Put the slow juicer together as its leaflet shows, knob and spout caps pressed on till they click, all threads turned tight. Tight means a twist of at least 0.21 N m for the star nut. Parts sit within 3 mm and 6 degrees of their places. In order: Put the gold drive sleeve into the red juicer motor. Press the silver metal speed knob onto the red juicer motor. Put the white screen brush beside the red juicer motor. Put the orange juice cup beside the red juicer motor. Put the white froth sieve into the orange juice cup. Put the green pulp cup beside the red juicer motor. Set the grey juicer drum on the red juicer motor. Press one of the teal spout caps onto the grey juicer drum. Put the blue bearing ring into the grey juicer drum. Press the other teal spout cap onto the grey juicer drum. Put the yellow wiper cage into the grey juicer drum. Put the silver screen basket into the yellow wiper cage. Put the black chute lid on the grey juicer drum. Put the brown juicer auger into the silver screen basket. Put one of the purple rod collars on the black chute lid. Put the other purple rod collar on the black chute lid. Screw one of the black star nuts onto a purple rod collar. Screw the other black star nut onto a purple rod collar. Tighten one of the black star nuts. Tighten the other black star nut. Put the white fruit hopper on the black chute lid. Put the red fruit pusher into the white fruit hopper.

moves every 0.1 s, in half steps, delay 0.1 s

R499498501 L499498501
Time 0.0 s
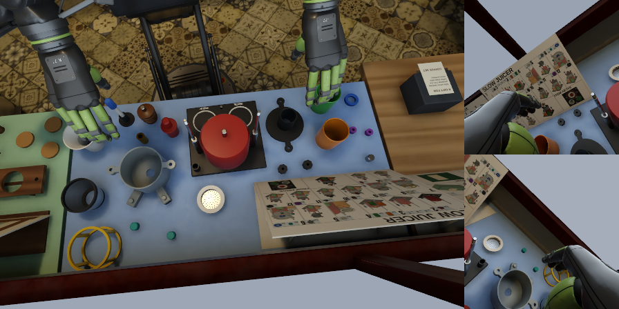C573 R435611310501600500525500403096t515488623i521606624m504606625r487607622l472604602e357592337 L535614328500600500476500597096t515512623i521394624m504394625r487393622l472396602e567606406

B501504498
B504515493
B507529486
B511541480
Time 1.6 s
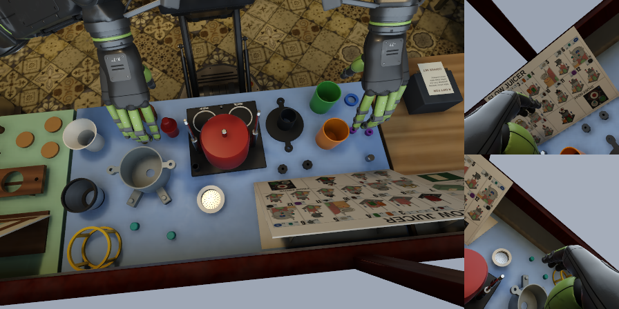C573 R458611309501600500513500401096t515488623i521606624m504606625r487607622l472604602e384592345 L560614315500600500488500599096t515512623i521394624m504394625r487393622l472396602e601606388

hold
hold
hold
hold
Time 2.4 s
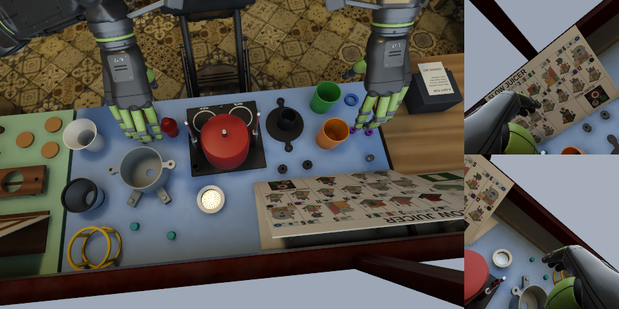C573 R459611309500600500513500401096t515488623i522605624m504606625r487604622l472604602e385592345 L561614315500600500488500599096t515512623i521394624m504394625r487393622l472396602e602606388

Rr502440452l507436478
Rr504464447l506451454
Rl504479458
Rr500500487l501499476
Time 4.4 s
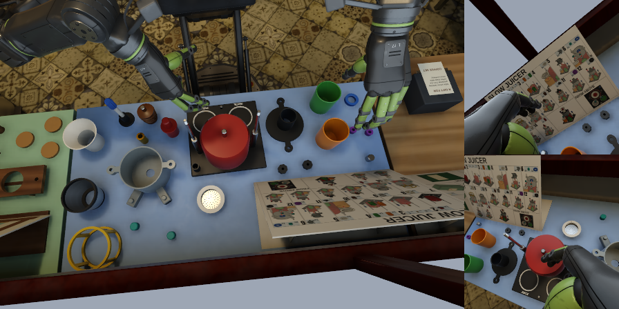C573 R480615333558562553516555418096t515488623i523606624m506606625r490540566l479539559e380603347 L560614315500600500488500599096t515512623i521394624m504394625r487393622l472396602e602606388

R532456548578524457500e481530515
R524444539585526459500e482534516
R518436528592528460500e484538518
R510430512600528462500e482534519
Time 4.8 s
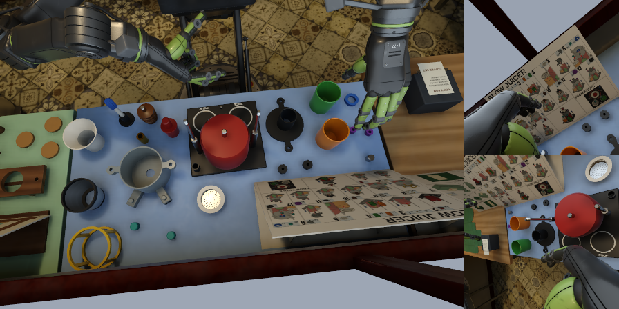C573 R488603343580504560527587458096t515488623i523606624m506606625r490540566l479539559e377609350 L560614315500600500488500599096t515512623i521394624m504394625r487393622l472396602e602606388

R501428496608526463500e480534522
R493426475615526467500e484532520
R490432455622528471500e484526520
R489444435629530472500e485518519
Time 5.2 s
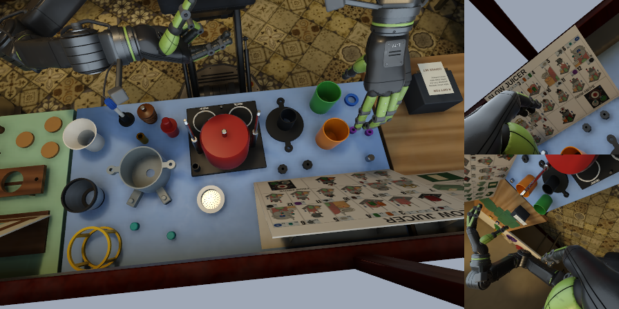C573 R488585339582447520548584526096t515488623i523606624m506606625r490540566l479539559e373616355 L560614315500600500488500599096t515512623i521394624m504394625r487393622l472396602e602606388

R491460424629528475500e488504513
R496478422624526481500
R499496425618524484500
R496514428613524484500
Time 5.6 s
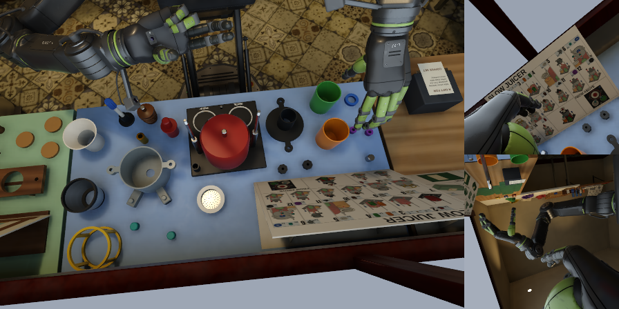C573 R487578319570450450567525569096t515488623i523606624m506606625r490540566l479539559e370616357 L560614315500600500488500599096t515512623i521394624m504394625r487393622l472396602e602606388

R489530432610526482500
R483542438608530480500
R477556446608532477500e497480500
R471566454607534476500e493478502
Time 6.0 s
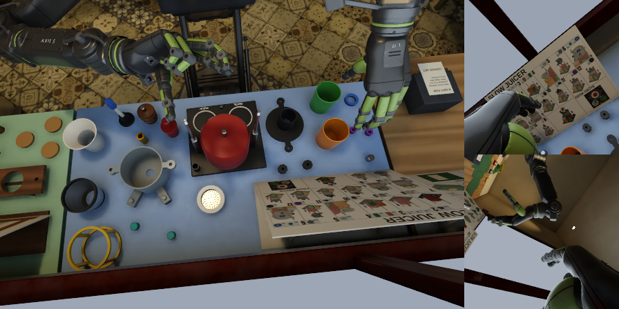C573 R484588303553501415579462548096t515488623i523606624m506606625r490540566l479539559e369612357 L560614315500600500488500599096t515512623i521394624m504394625r487393622l472396602e602606388

R465574462602538475500e493476502
R459578473594542475500e497476500
R451580485588548475500e494478503
R446582494584552477500e494478503
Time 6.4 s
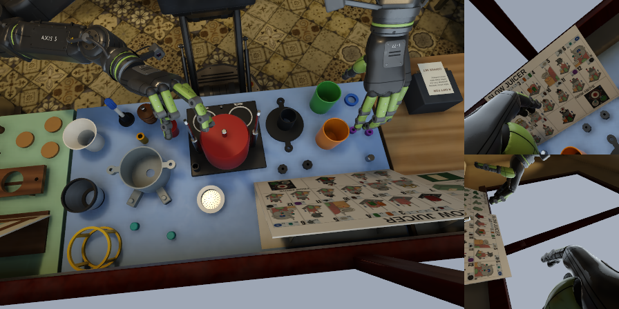C573 R475607296534556424572433483096t515488623i523606624m506606625r490540566l479539559e368607358 L560614315500600500488500599096t515512623i521394624m504394625r487393622l472396602e602606388

R442578504577554479500e494478503
R438580511570558480500e496482502
R437572518562558483500e496482502
R434564524555560488500e497484500
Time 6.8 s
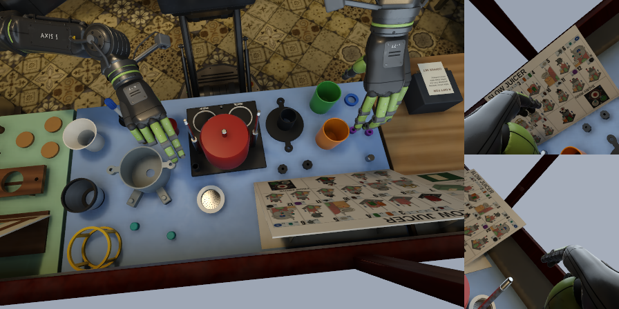C573 R462627298521586454542450424096t515488623i523606624m506606625r490540566l479539559e367603359 L560614315500600500488500599096t515512623i521394624m504394625r487393622l472396602e602606388

R432556530548560490500e499482501 Le501498501
R433550534541558494500e497484503
R435544535535556497500e499488501
R438534538530554500500e500488500
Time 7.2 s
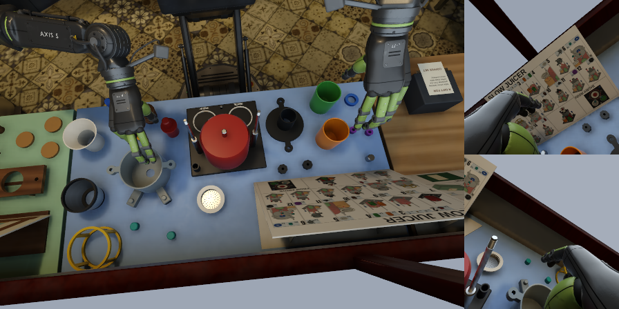C573 R447640305513597479500479402096t515488623i523606624m506606625r490540566l479539559e366600360 L560614315500600500488500599096t515512623i521394624m504394625r487393622l472396602e602605388

R441528538524550503500e500488500
R445524536520544505500e501486501
R450516533517540505500e503490500
R457510531513536507500e501492499
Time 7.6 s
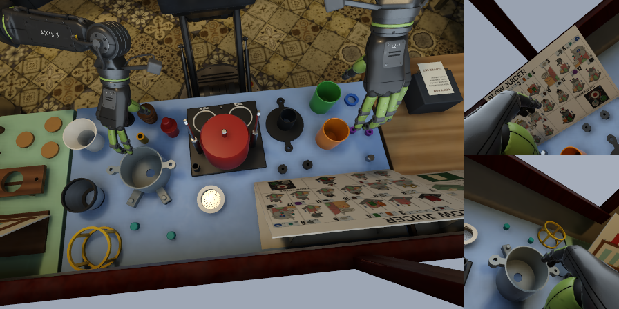C573 R434647313506600493465496406096t515488623i523606624m506606625r490540566l479539559e365597361 L560614315500600500488500599096t515512623i521394624m504394625r487393622l472396602e602605388

R464506527509530505500e500492500
R470506524506524505500e499494501
R475502518506518505500
R482500513504512504500
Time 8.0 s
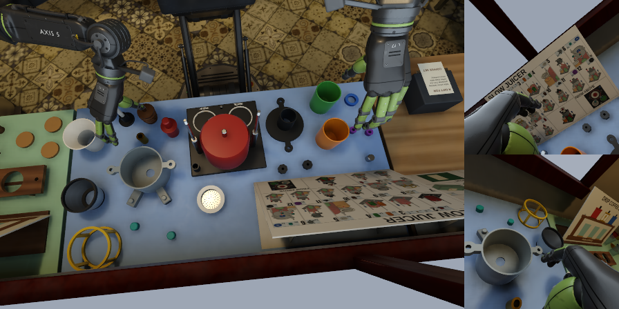C573 R426648319502600498446500416096t515488623i523606624m506606625r490540566l479539559e365596361 L560614315500600500488500599096t515512623i521394624m504394625r487393622l472396602e602606388

R489500509503508503500
hold
hold
hold
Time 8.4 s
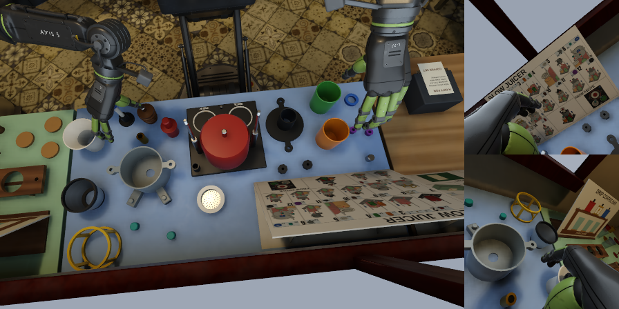C573 R424649320500600500442500419096t515488623i523606624m506606625r490540566l479539559e365596361 L560614315500600500488500599096t515512623i521394624m504394625r487393622l472396602e602606388

hold
hold
R499496504
hold
